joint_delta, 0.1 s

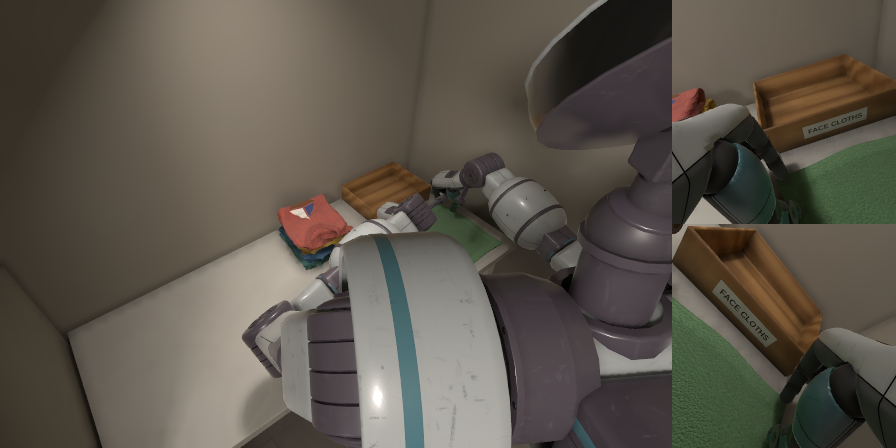R joints 49 19 -30 74 27 -58 -18, 862 -171 815, 17 -22 -96, 82 57 2, 16, tips 21 33 153, 23 84 155, 9 54 93. L joints 47 20 -53 93 0 -81 93, 740 14 815, 19 -24 -95, -81 -58 -2, 15, tips 21 -33 153, 23 -83 155, 8 -54 93. Torso joints 539. Base. Camera -158 256 1701, 73 -4 -68, -7 -100 -2

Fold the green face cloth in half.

R498498499490499512497499t500500500i500500500m500500500 L496496499489493511503501t500500500i500500500m500500500 B500500500
